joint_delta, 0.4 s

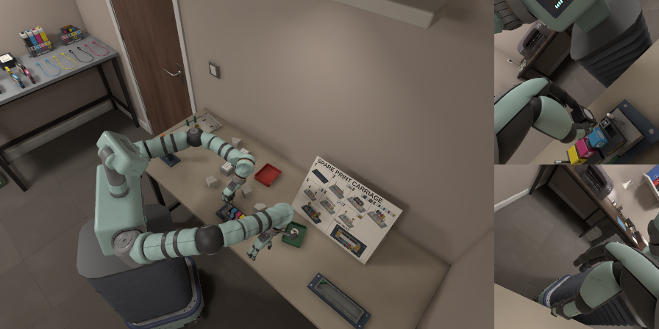R joints 120 50 -127 61 -98 140 -53, 522 -311 180, 0 1 -100, -95 -30 0, 63, tips 13 2 105, 18 77 106, 3 77 105. L joints 98 31 -77 68 -84 111 51, 470 -3 137, -1 1 -100, 87 50 -1, 11, tips 12 -24 104, 13 -56 105, 6 -37 53. Torso joints 224. Base. Camera 328 -839 1314, 18 65 -74, 96 -28 -1

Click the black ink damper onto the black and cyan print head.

R500501500501500500500501t500499500i500500500m500500500 L455473485485487450496489t501489497i502510497m500500500 B500500500
